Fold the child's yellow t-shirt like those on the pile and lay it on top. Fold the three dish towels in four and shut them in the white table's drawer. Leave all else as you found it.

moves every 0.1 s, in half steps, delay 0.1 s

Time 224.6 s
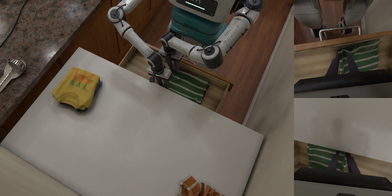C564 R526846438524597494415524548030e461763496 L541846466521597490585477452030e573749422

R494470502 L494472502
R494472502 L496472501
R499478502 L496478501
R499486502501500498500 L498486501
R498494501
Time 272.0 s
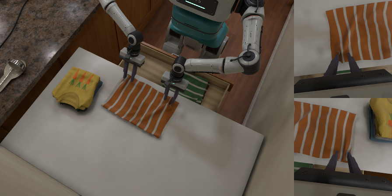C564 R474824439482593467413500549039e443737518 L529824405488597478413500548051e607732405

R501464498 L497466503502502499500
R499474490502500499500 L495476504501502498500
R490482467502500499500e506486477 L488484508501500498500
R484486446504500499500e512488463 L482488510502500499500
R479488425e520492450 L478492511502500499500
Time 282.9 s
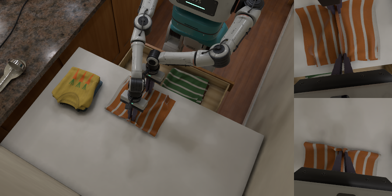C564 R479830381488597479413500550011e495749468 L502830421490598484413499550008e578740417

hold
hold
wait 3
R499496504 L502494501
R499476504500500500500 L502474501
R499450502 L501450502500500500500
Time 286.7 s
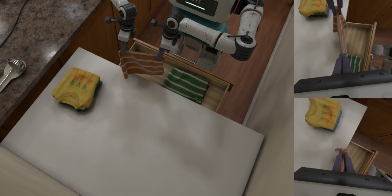C564 R470785459485599492525512596010e442722530 L514785447476597496525510596004e595717411

R514524567496526499500 L496524516492528502500
R512532555494526500500 L496532514494526502500
R509538537494524500500 L497538509495524504500
R503546518498514501500 L497546503497516503500
R499554504 L499554498
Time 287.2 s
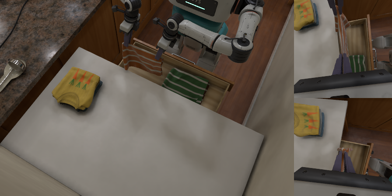C564 R473793473483598490547517586010e440727540 L513793450472596497548517586004e593722410

R496564495 L496562495
R495568491500500500500e498520488 L495568491
R495556491e500514487 L497558490
R496538493e500510494 L498538494
R497518497 L499518496
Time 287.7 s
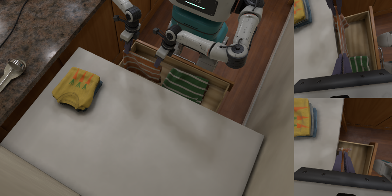C564 R472810472483598491548516586010e440732538 L512809449473596497548516586004e592731410

R499504498
hold
hold
hold
hold
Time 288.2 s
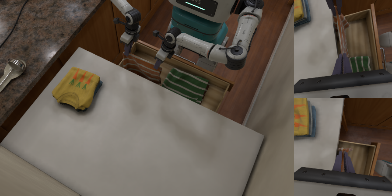C564 R472811471483598491548517586010e440732537 L512811448472596497548517586004e592732409

hold
hold
hold
hold
hold
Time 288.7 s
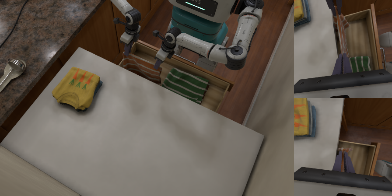C564 R472811471483598491548517586010e440732537 L512811448472596497548517586004e592732409

hold
hold
R491504492 L494506493
R483510484502500499500 L485512486501500498500
R480518481 L480520483
R480524483502500499500 L482524482502500499500
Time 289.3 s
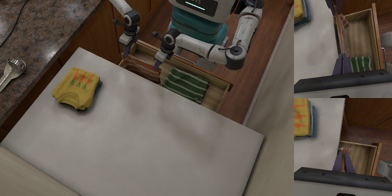C564 R469812469483598492548516586010e440733536 L510812446473596497548516586004e591733410

R488530489504500499500 L488530489504500499500
R496534495 L494534495
R500534500501500498500 L500534500502500499500
R501530504501500498500 L503530503502500499500
R507522515502500499500 L508522514502500499500e495506504
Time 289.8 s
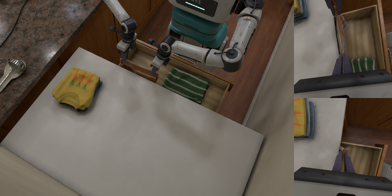C564 R467821467485599494549513586010e440736533 L508821444474597500549513586004e590739411

R514516525502500499500 L514516525502500499500
R519514534 L519512534502500499500
R520514540 L522514539
R519514536502500499500 L521514535502500499500
R518516532504500499500 L517516530
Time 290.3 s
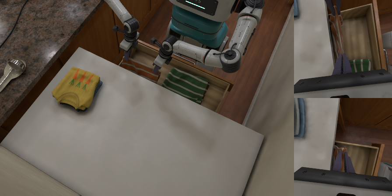C564 R472826475485599495549512587010e440737537 L512826453475597502549511587004e589741411

R515520529 L516520526502500499500
R514524525501500498500 L514526525504500499500
R513528523503500497500 L514528525
R511530524 L513528523502500499500
R511530522502500499500 L513530523504500499500
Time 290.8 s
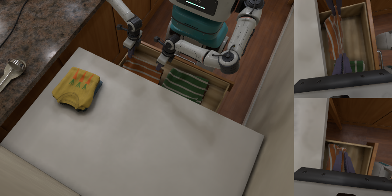C564 R476832482487599498549508587010e440741539 L516832460476597504549509587004e589746412

R513530521502500499500 L511530522
R513530521502500499500 L511530522502500499500
R511528522502500499500 L512530519502500499500
R511528522 L512530519502500501500e499516502
R512530519501500498500e501512498 L512528519502500501500
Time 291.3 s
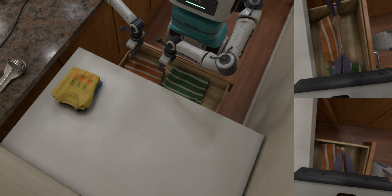C564 R479841488487599499549507587010e441745540 L520841466476597506548506587004e588752414

R512530519e502514499 L512528519502500499500
R510530520502500499500e504524507 L513530521504500499500
R510532520502500499500 L511532522
R510530518502500499500 L510530518502500499500
R507524515 L508524512
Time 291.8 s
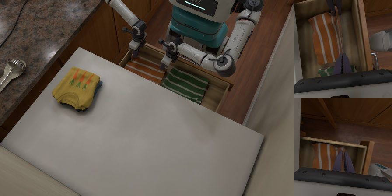C564 R483849494489599501549505587010e442750540 L523850472476597509549504587004e588758415

R505516509502500499500e502514506 L505516509
hold
hold
R500500500
L502500499
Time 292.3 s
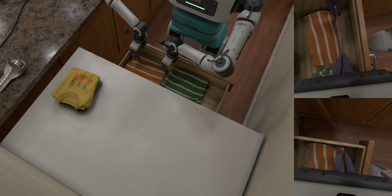C564 R484852496489599502549503587010e442752540 L524852473476597509549504587004e587760416

hold
R501500502500498500522 L501500502502500501524
L501500504
R501500504501498498500 L504500505502498499500
R502502506 L504502507504498499500
R501502504502498499500
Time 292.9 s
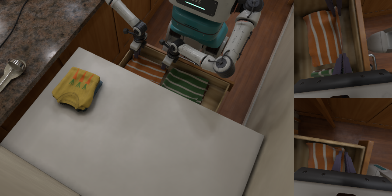C564 R484853496490599503548502588032e442752541 L524853474476596511548502588022e589760416

L501500502
hold
hold
R502490499499498498500 L501492502
R502480501496496495500 L501484502
R501474502495496491500 L502476501502500499500
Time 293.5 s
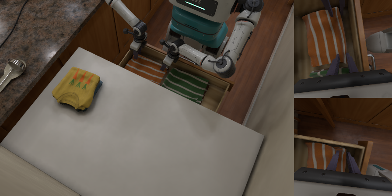C564 R484851496491600503546502589032e442751543 L525851475476596511548502588028e589760415

R501468504497494489500 L502470501501500498500
R503464503497494489500 L502466499
R502466501497494489500 L502462501501500498500
R502466501494490487500 L503458497501498498500
R503464503491488484500 L505456496501496498500
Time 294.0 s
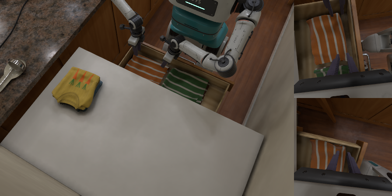C564 R485842497502600498541501591032e442744555 L525842475477597512547500588028e589754413

R503460503488486481500 L510450491499496496500
R503460503486482481500 L514444485499496496500e512456484
R504462501483482480500 L519440480499496496500
R504464501483482480500 L522440477501494496500
R503470503485482479500 L524444474501494496500
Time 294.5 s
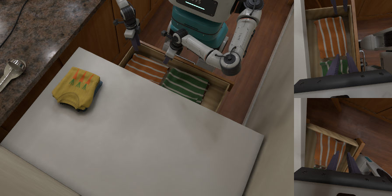C564 R486831498521597487527507596032e447738574 L529827471480597511544499590028e594743409

R505476503484480482500 L523450472499496496500
R507486508481478487500 L524456470499496496500
R511492515480476489500 L524460470499496496500
R518494524481474491500 L526464467499496496500
R520496532481472491500 L524466463499496496500
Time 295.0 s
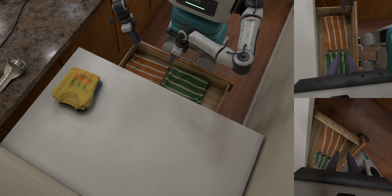C564 R488826501538590477509521597032e454735585 L536813463482598510539498592028e604734406

R524496537481472491500e532494543 L526470461499496496500
R526498538479474492500e536496543 L526470461501496496500e544474493
R526500536480474496500 L528472460
R526506536483476499500 L526476461499496498500
R528516537484476503500 L528478460499496498500
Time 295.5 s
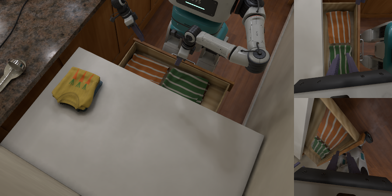C564 R495826511549582471486540591032e463732596 L543805452484598509536497593028e617729404

R526524538485476505500 L526478461499496498500
R520522532489482505500 L520486471
R513516521493488504500 L513492479500498500500
R507508508 L507496489
hold
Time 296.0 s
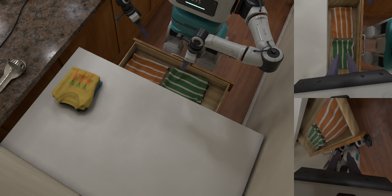C564 R500831519551581471470549582032e465731598 L549801444484598509533497594028e626728404

hold
hold
hold
R500500500500500500468
hold
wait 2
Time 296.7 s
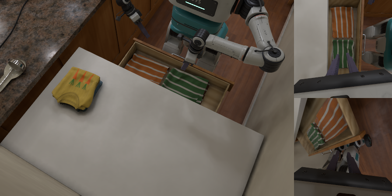C564 R501831519551581471470548582032e465731598 L549801444485598508533497594028e626727404

hold
hold
R501502502
R501508502
R501518502
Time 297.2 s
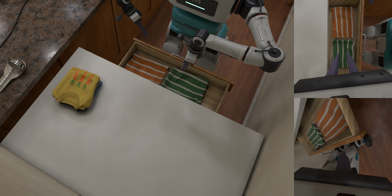C564 R501832519551581471470548582000e465731598 L549801444485598508533497594028e626727404

R501526502501500502500
R501532502
R499532502502500501500
R498532501e471500467
R499534498501498502500e468502464
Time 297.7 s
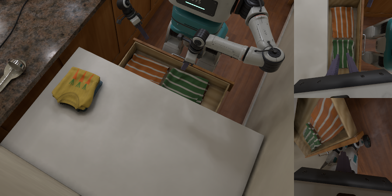C564 R500840519550582472470547583000e458732591 L549801444485598508533497594028e626727404

R501534496499498502500
R498530494499498504500
R497526490499496504500
R496518487497496505500
R493510483494496508500
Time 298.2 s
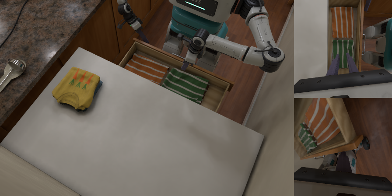C564 R500848517549583472465547581000e453736583 L549801444485598508533497594028e626727404

R489504476495496510500
R484500467493494511500
R481502458491494511500
R477502453491494511500
R476502449493494511500
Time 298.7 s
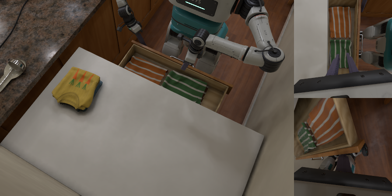C564 R496849508542585469456549576000e450738579 L549801444485598508533497594028e626727404

R473500445493496511500
R473500445491496511500
R473500445491494511500
R474500449491494511500
R477500451491496511500
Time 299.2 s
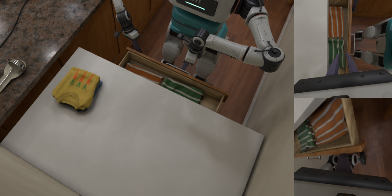C564 R488849494534587465447549570000e447741572 L549801444485598508533497594028e626727404

R480500456493496512500
R482500460493496512500
R480500462493496512500
R480500462493496512500
R483500463493496512500
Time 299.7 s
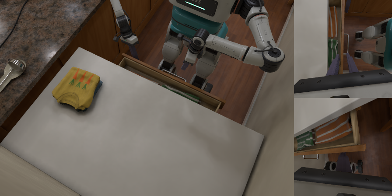C564 R483849483525589461439546565000e444744565 L549801444485598508533497594028e626727404

R483500463493496512500
R483500463493494512500e493504477
R483502465494494514500e494506473
R483502465494496514500e495508476
R483502465493496512500e496508480
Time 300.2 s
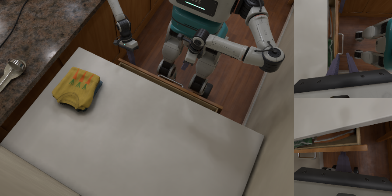C564 R478849473515589457430540559000e443746558 L549801444485598508533497594028e626728404

R483500465493496512500e497510478
R484500467493496512500e497508478
R484500467493496512500
R484500469493496512500
R489500476495496510500
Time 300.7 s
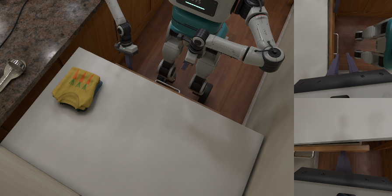C564 R473849464506588452423535554000e442748553 L549801444485598508533497594028e626727404

R493500485496498507500
R498500492
R499500496
hold
hold
hold
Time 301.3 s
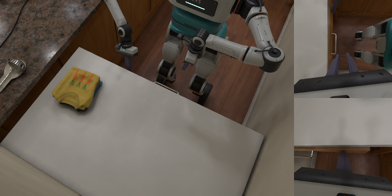C564 R472849462504587451422533553000e442749551 L549801444485598508533497594028e626727404

R499500498
R496500495
R496500493
R495500491
R495500489
R493500490
R495500491
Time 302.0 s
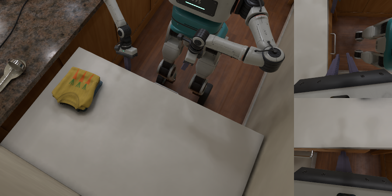C564 R471849460504587451422533553000e442749550 L549801444485598508533497594028e626727404

R495500491500500500500
R493500490
R493500490
R495500491
R495500491
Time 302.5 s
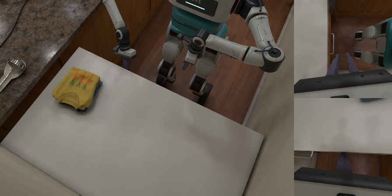C564 R470849458505587451422533552000e442749548 L549801444485598508533497594028e626727404

R495500491
R493498490
R500500500500500500500
hold
hold
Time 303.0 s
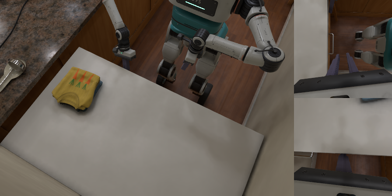C564 R470849458505588452422533553000e441749548 L549801444485598509533497594028e626727404

hold
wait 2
R500500500498500501540 L500500500500500500532
R504498507498500501540
R510498518498500501540 L502500499
R513498529500500500540 L503500497
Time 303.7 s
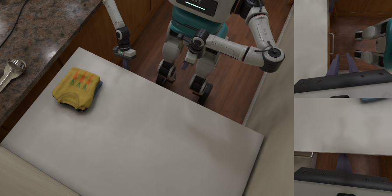C564 R470849459504587451422533552012e442749550 L549801444485598509533497594028e626727404

R517494535500500500537 L505498496
R517490535 L509498495
R514486533 L510498493
R515476535506502500500 L516496491499496496500
R513462536513502500500 L522496489498494494500
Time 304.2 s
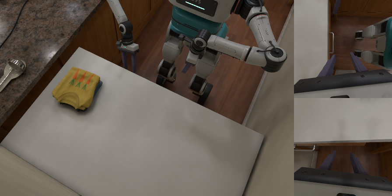C564 R475846468504587451422533553060e443747558 L551800442485598508533497594060e629727404

R510446534517502501500 L527496486498494494500
R508432533517502501500 L532494482498492494500
R503424530516502499500 L534494481498492494500
R499422525516504499500 L536494481498494494500
R494426516515502502500 L534494481498494494500
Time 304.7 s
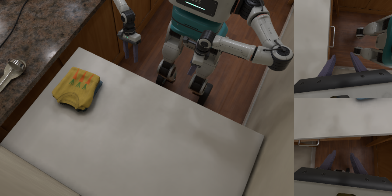C564 R476828477502593464423525559060e444740565 L559799438490599506526497596060e637726405

R488430510511502503500 L530494481496494493500
R483432507509502503500 L527494479495492491500
R481432506510502505500 L527492477497492490500
R478430504508502506500 L526492475498494492500
R475434501507502504500 L526494475496494493500
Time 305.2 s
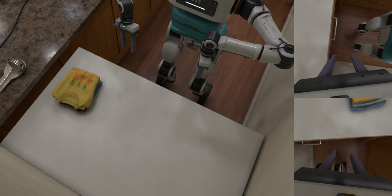C564 R473808480498596474424516563060e444736566 L568797431496600502520498598060e642725407

R479450500507502504500 L520496482496494493500
R487468498 L511496488e505490503
R493484498e499490496 L505498494e501492502
L502500499
hold
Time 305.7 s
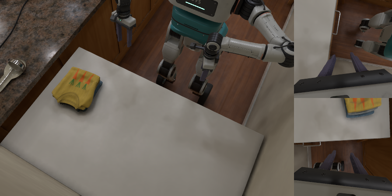C564 R469798480496597477424512564060e444734565 L571796428500600500516500599060e644723407

hold
hold
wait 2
L498498499
hold
L500500500
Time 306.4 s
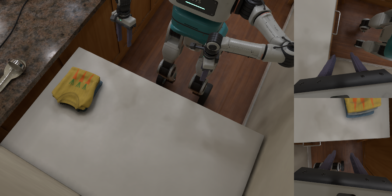C564 R469798480496597478424511564060e444734565 L571796428500600500517500599060e643723407

hold
hold
hold
hold
hold
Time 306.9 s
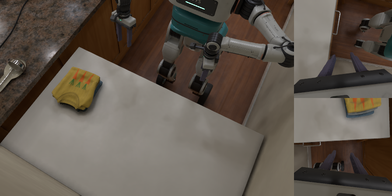C564 R469798480496597478424511564060e444734565 L571796428500600500517500599060e644724407

hold
hold
hold
hold
hold
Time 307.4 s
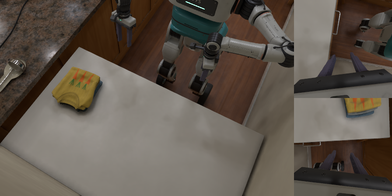C564 R469798480496597478424511564060e444734565 L571796428500600500517500599060e644724407

done
